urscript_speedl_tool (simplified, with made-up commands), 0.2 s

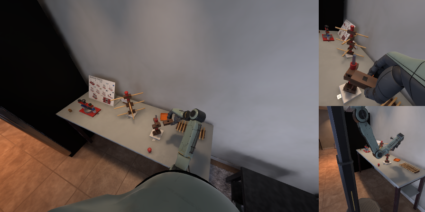R 89 678 494, -36 93 -2, -26 -7 96, 26, tips 19 32 148, 31 77 150, 8 78 149, -14 51 67. Base. Head 23 46. Camera 968, 0 72 70, 100 0 0

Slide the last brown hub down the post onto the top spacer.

speedl(in_tool([0.200, 0.161, -0.097, 0.07, -0.07, -0.30]), a=5)
rq_move(230)
set_thumb([0.000, 0.000, 0.000])
set_index([0.000, 0.000, 0.000])
set_middle([0.000, 0.000, 0.000])
set_ring([0.000, 0.000, 0.000])
set_base([0.000, 0.000, 0.00])
set_head([0.00, 0.00])
